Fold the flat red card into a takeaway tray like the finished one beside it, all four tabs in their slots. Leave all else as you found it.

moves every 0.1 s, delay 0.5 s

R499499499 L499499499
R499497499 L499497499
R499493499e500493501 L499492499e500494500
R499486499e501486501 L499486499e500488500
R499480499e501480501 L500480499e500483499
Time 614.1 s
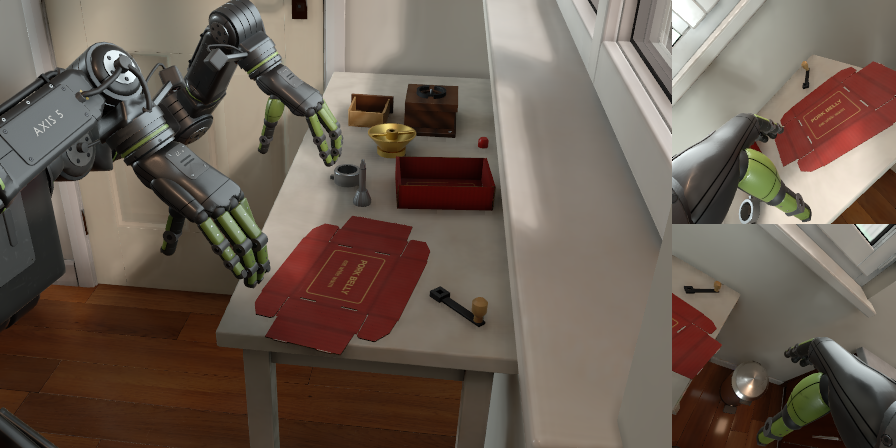C530 R467613429499600500593501464096t515488623i521606624m504606625r487607622l472604602e412576368 L485626527500600500407500537096t515512623i521394624m504394625r487393622l472396602e429630579

R499476499e501478501 L500475499e500478500
R499472499e500476502 L499471500e500472501
R499474500e500477502 L499473500e500475501
R499477500e500478502 L499477499e500479500
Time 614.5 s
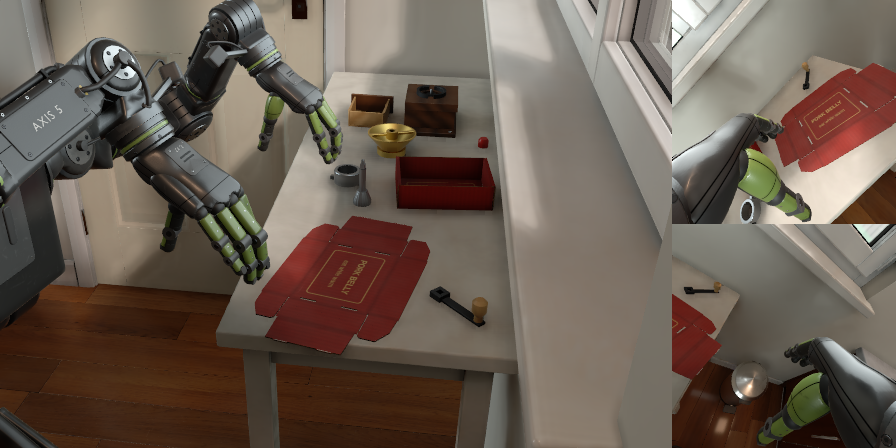C530 R467611429499600500593501464096t515488623i521606624m504606625r487607622l472604602e412575368 L485623527500600499407500537096t515512623i521394624m504394625r487393622l472396602e429629579

R499479500e500479501 L499479499e500481500
R499480499e501480501 L499480499e500482500
R499480499e501480500 L499479499e500482499
R499478499e501479501 L499477499e500480499
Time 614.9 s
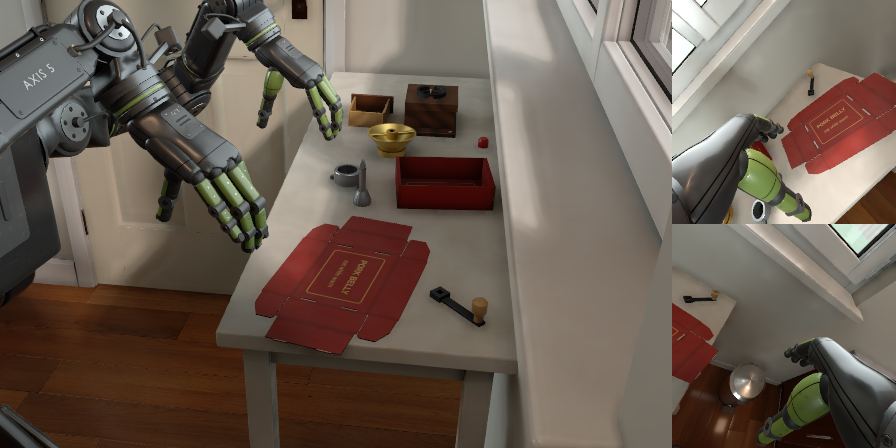C530 R467600428499600500593501464096t515488623i521606624m504606625r487607622l472604602e412566368 L485613527500600500407500537096t515512623i521394624m504394625r487393622l472396602e429619579

R499478499e501478501 L499477499e500480500
R499477499e500478501 L499477499e500479500
R499478499e500479501 L499478499e500480500
R499480499e501480501 L499479499e500482499
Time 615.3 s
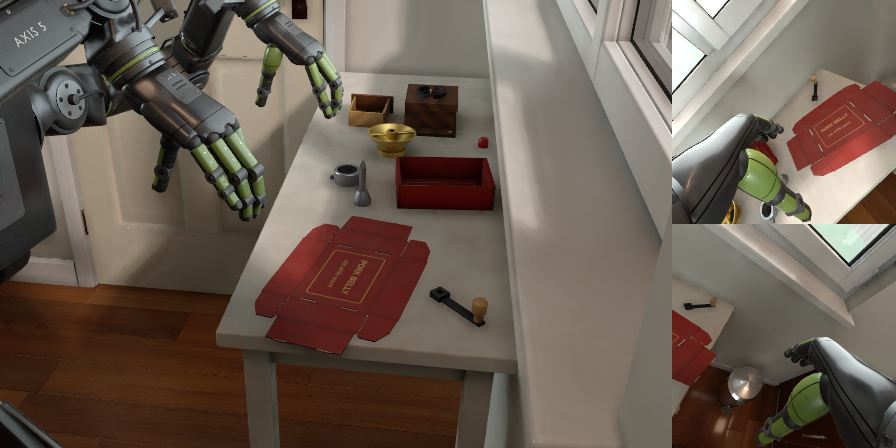C530 R467591429499600500593501464096t515488623i521606624m504606625r487607622l472604602e412556368 L485604527500600499407500537096t515512623i521394624m504394625r487393622l472396602e429609579

R499480499e501479501 L499480499e500483499
R498482499e501480500 L499482499e500486498
R498487500e501485500 L498487499e500491498
L498493500
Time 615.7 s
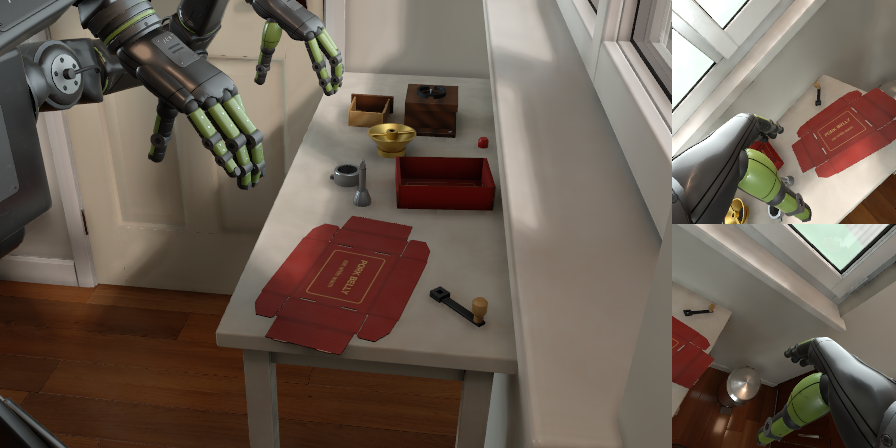C530 R467583429499600500593501464096t515488623i521606624m504606625r487607622l472604602e412547368 L485596527500600500407500537096t515512623i521394624m504394625r487393622l472396602e429600579

hold
hold
R498497499
hold
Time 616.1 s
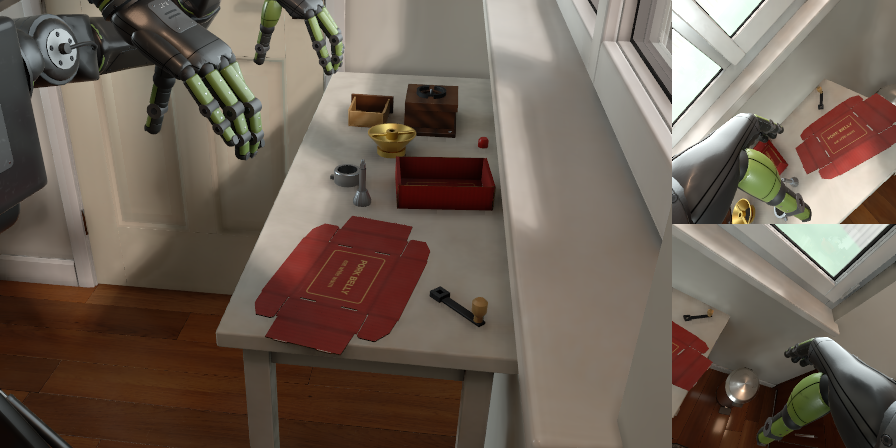C530 R467574429499600500593501464096t515488623i521606624m504606625r487607622l472604602e412538368 L485587527500600499407500537096t515512623i521394624m504394625r487393622l472396602e429592579

hold
B498506505
B493517514
L499499502 B487530525
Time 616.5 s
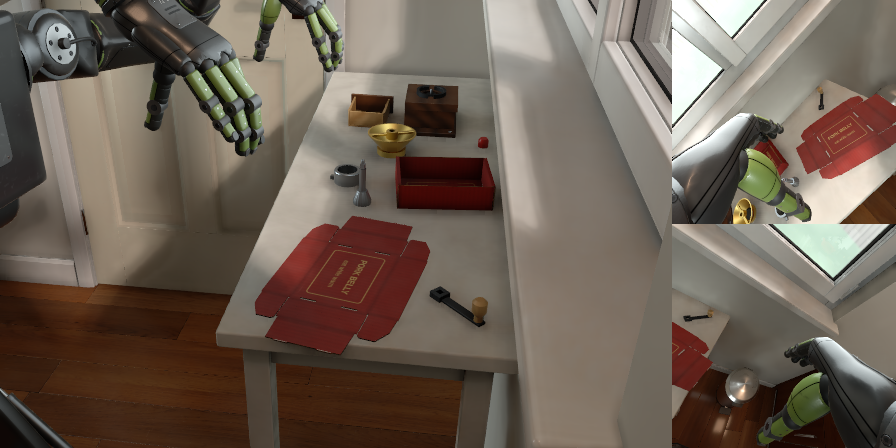C530 R467574429499600500593501464096t515488623i521606624m504606625r487607622l472604602e412537368 L485587527500600499407500537096t515512623i521394624m504394625r487393622l472396602e429591579

B482540534
B479546539
B478548541
B480545538
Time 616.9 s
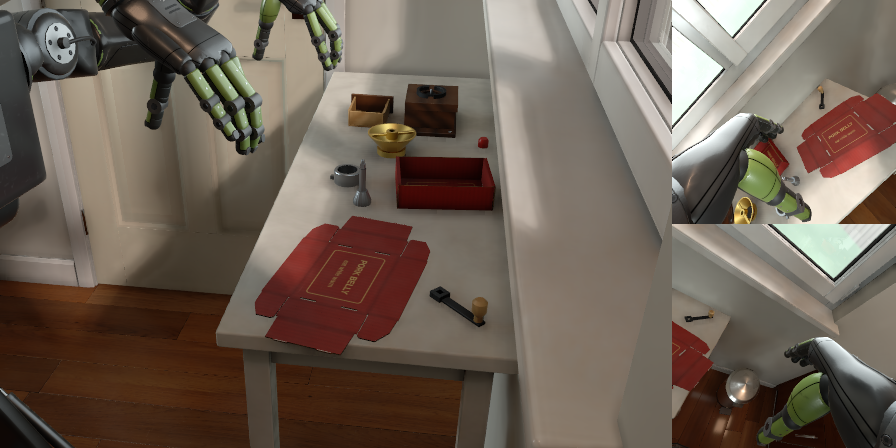C530 R468574430499600501594501465096t515488623i521606624m504606625r487607622l472604602e413537369 L485586529500600500407500536096t515512623i521394624m504394625r487393622l472396602e429591580

B483539533
B488528524
B493516514
hold
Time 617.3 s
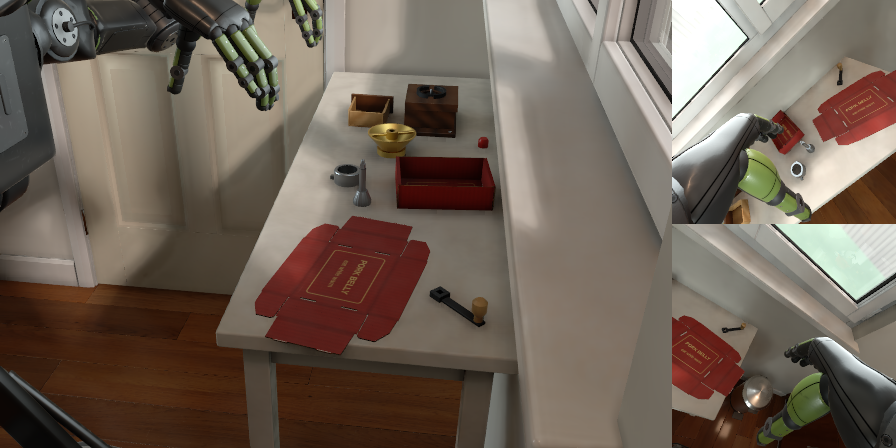C530 R469574461499600500597501475096t515488623i521606624m504606625r487607622l472604602e420536391 L476587561500600499403500526096t515512623i521394624m504394625r487393622l472396602e417592602

hold
hold
hold
hold
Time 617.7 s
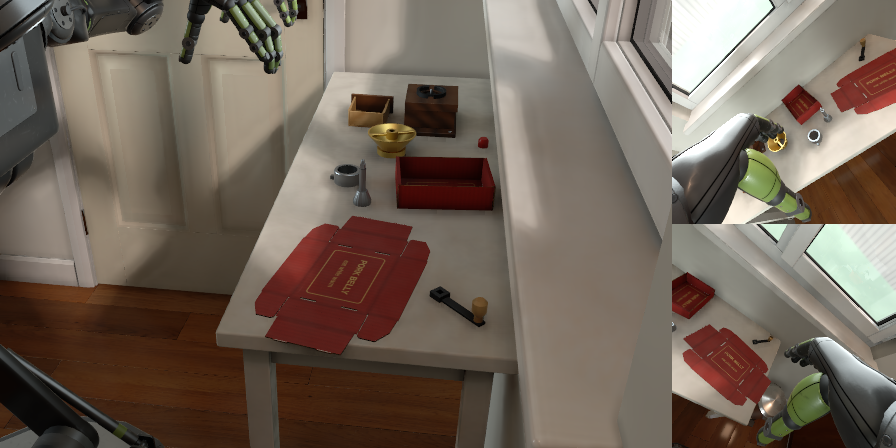C530 R467574487499600499599500484096t515488623i521606624m504606625r487607622l472604602e425537414 L465587588500600499402500517096t515512623i521394624m504394625r487393622l472396602e401590625

hold
hold
hold
hold
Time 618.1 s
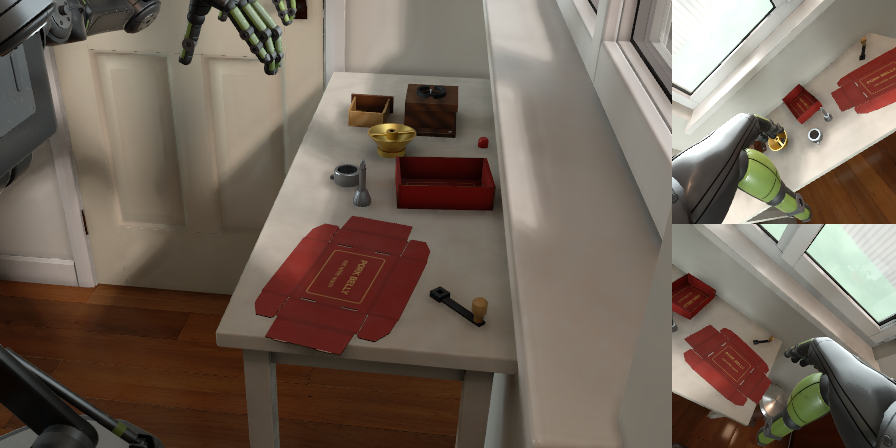C530 R467574485499600500599501484096t515488623i521606624m504606625r487607622l472604602e425537415 L465586586500600500402500517096t515512623i521394624m504394625r487393622l472396602e400590626

hold
hold
Li498500500m500512501r500507501l500501500
Li496500500m500543488r500533498l502518507
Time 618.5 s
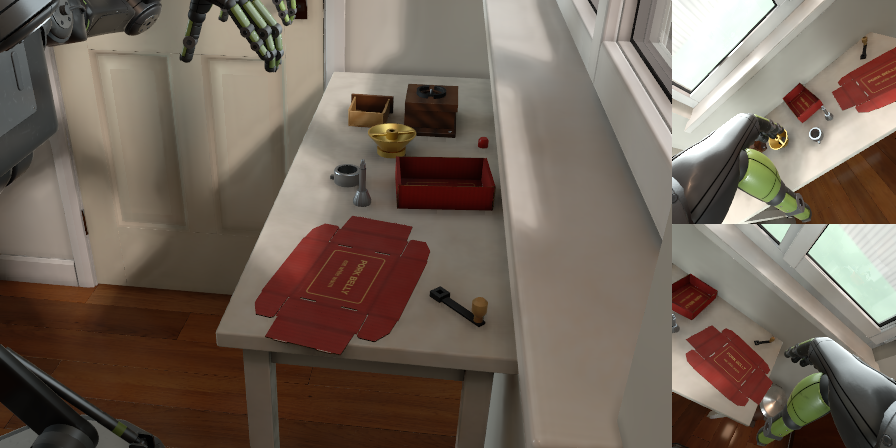C530 R467574487499600500599501484096t515488623i521606624m504606625r487607622l472604602e426537416 L465587588500600499401500517096t515512623i521394624m504394625r487393622l472396602e400591626

Li495500500m501559464r502562474l505549500
Lm502545454r502556453l507563475
Li498500500m502521464r503532451l505546452
Lm501505484l503518460
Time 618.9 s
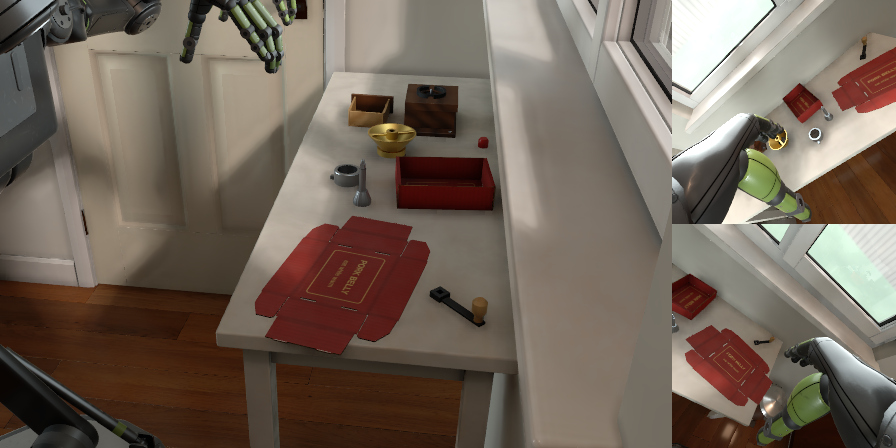C530 R467574487499600500599501484096t515488623i521606624m504606625r487607622l472604602e426537416 L465586587500600500402500517096t515512623i521394624m504394625r487393622l472396602e400591626

Lm501502493r500501490l500500479
Lm500500496l501500496
Rm500499500 Lm500500497r500500498l501500498
Ri498500500m500488501r500494501l500499500 Ll501500498
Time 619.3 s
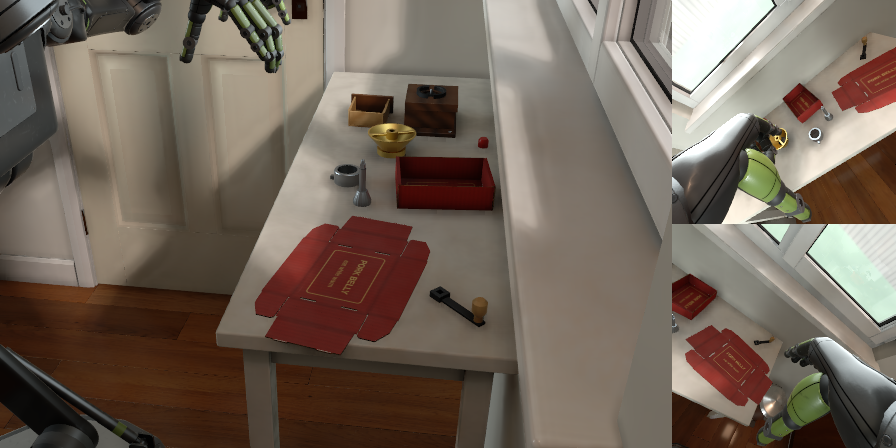C530 R467574487499600500599501484096t515488623i521606624m504606625r487607622l472604602e426537416 L465586587500600499401500517072t515512623i516396624m505454587r490458588l477455593e400591626

Ri496500500m500457488r500467498l502482507 Lr500500498l500499499
Ri495500500m502442464r502438474l505451500 Lr500500498l500499499
Rm502455454r502444453l507437475
Ri498500500m502479464r503468451l505454452
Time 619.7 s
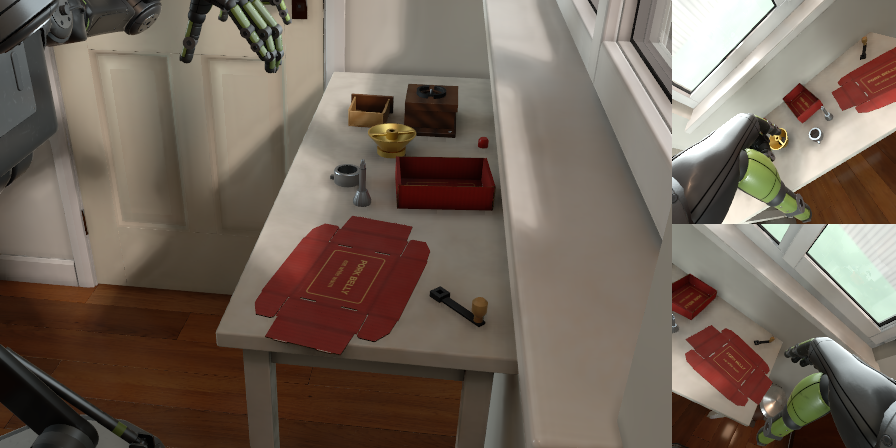C530 R467574487499600500599501484096t515488623i521606624m504606625r487607622l472604602e426537416 L465586587500600500401500517072t515512623i516395624m506456575r490460570l479462562e400591626

Rm501495484r502492471l503482460 Lr500499499
Rm500498493r500499490l501500479
Rm500499496l501500496
Rm500500497r500500498l501500498 L499499499
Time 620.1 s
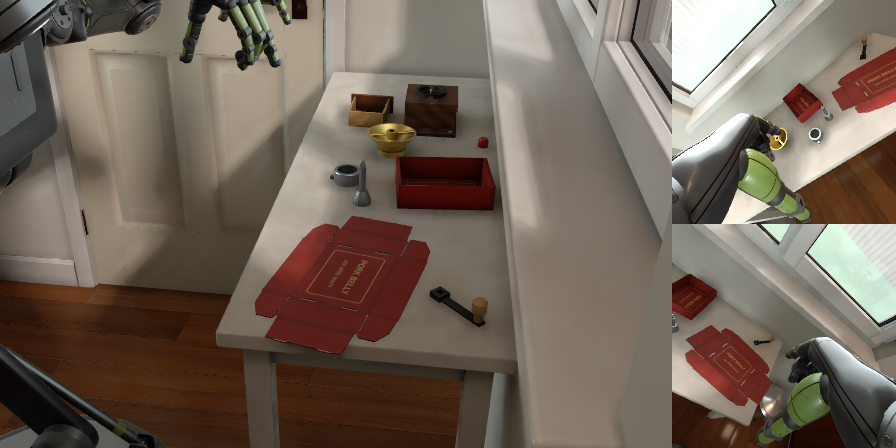C530 R467574487499600500599501484077t515488623i517605624m504554603r487557610l474570608e426537416 L465586587500600499401500517072t515512623i516395624m506456575r490460567l479461560e400591626

Rr500500498l500500498 L502501500498499500500
Rr500500498l500501499 L508504502495498500500e504511497
Rr500500498l500501499 L516509504492497500500e508518494
L524514505490497500500e513524490
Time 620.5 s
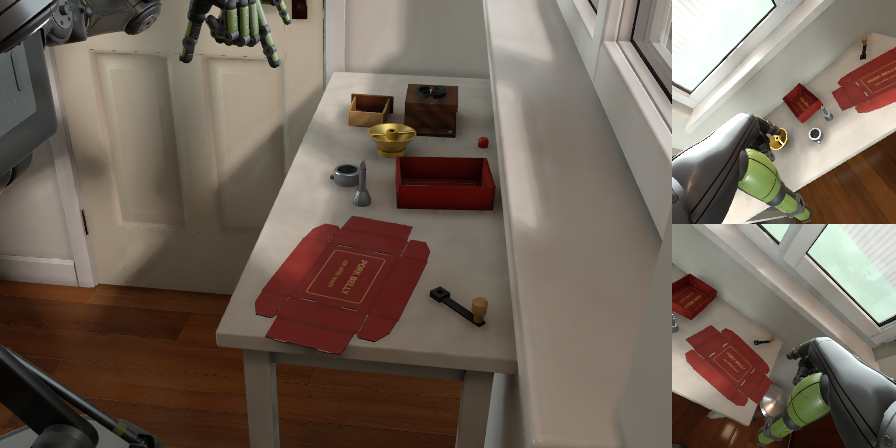C530 R467574487499600500599501484072t515488623i516605624m506544577r490540570l479538562e426537416 L465586587500600499401500517072t515512623i516395624m506456575r490460566l479461560e400591626

L532520504487496500500e517528486
Rr500501499 L539527499486496501500e522532481
L545533491486497502500e529533475
L550537480487498503500e535531468
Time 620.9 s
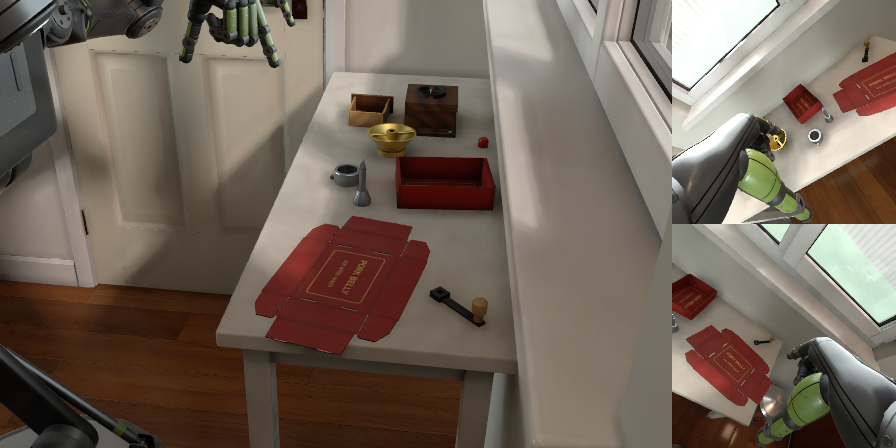C530 R467574487499600500599501484072t515488623i516605624m506544575r490540568l479539560e426537416 L468588588500600495401501515072t515512623i516395624m506456575r490460566l479461560e401593626

L553540467488500504500e540527462
L555539453491503505500e543521457
L554537440495505504500e545514453
L550531429499506503500e544506450
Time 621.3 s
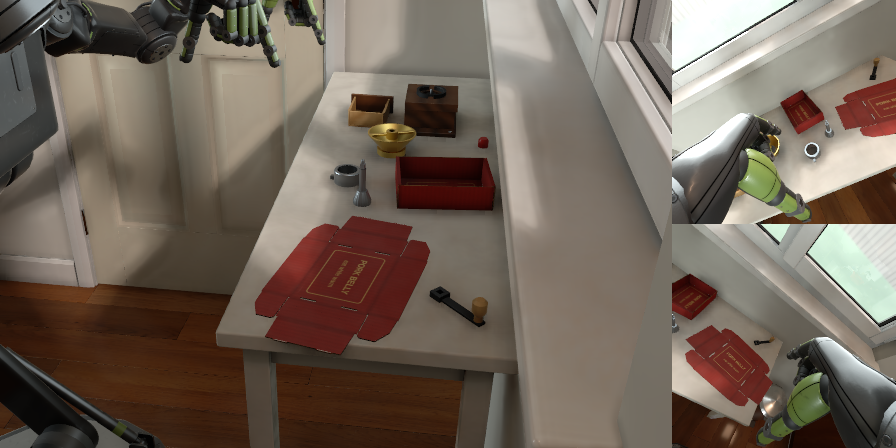C530 R467574487499600500599501484072t515488623i516605624m506544575r490540567l479539560e426537416 L483598588499597475400501510072t515512623i516395624m506456575r490460566l479461560e408604620

L543524423502508502500e542499448
L536516421505509501500
L529510424508509499500
L522504431509509497500
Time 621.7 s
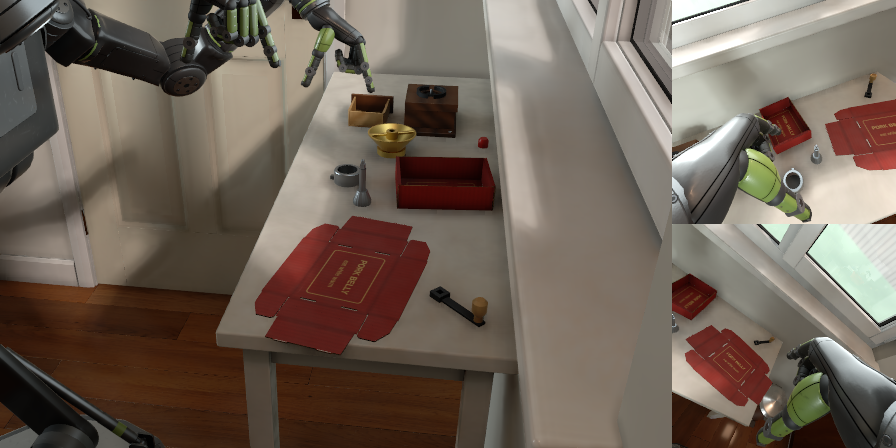C530 R467574487499600500599501484072t515488623i516605624m506544575r490540566l479539560e426537416 L506615572491591460401495512072t515512623i516395624m506456575r490460566l479461560e424615604

L516499441509508496500
L511497453509507496500
L507496465507505497500
L504496478505503498500
